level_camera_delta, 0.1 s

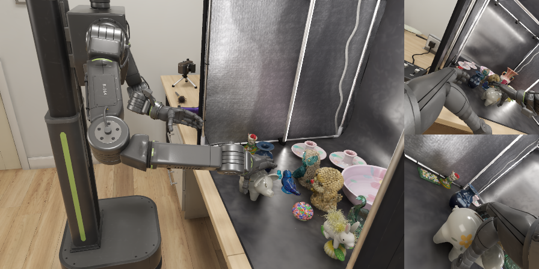R 189 519 717, 29 94 19, 61 -33 72, 81, tips 13 -18 99, 18 97 100, 3 98 101, -11 98 98, -24 95 81. L -30 430 870, 52 29 -80, -84 0 -55, 81, tips 13 19 99, 18 -97 99, 3 -98 101, -11 -98 98, -24 -95 80. Camera 1322, 2 47 88, 100 -5 0

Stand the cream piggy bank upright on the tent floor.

R500486500500500500499t500500500i500500500m500499500r500500500l500501499 L500500500t500499500i500500500m500500500r500501500l500500500
